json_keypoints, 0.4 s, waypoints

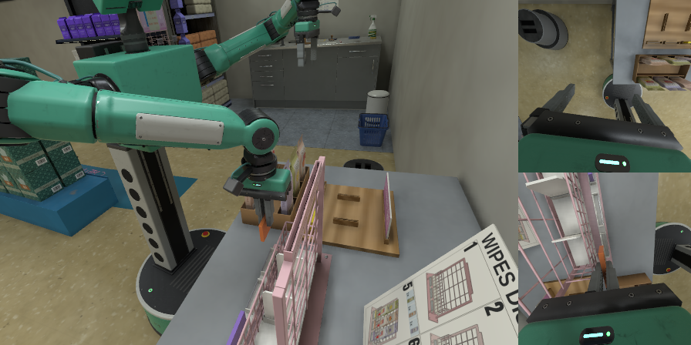R 625 -239 164, 1 0 -100, -99 -17 -1, 7. L 496 350 393, 0 0 -100, 0 -100 0, 110. Base. Camera 875 -636 562, -46 72 -51, 87 49 -9
{"right": {"points": [623.4, -239.2, 284.3, 638.0, -236.6, 164.5, 611.5, -241.2, 164.2]}, "left": {"points": [496.4, 349.7, 513.3, 496.2, 284.6, 393.3, 496.1, 414.6, 393.2]}, "base": [0.0, 0.0, 0.000]}

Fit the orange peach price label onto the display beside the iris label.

{"right": {"points": [635.8, -324.0, 241.0, 646.9, -321.9, 121.1, 627.2, -325.4, 120.9]}, "left": {"points": [496.7, 349.1, 513.4, 496.4, 284.1, 393.4, 496.3, 414.1, 393.4]}, "base": [0.1, 0.0, 0.000]}
